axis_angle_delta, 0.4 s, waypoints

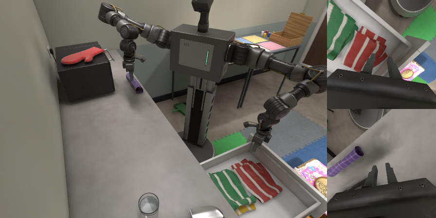R 357 -331 1111, 0 0 -100, 82 57 0, 24. L 353 488 914, 0 0 -100, -98 21 0, 35. Camera 1209 396 1739, -68 -39 -63, -50 87 0

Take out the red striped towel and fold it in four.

right position: 0.0 0.0 0.0
left position: -0.4 -1.9 -4.4; rotation: -0.03 0.00 -1.00 12.9
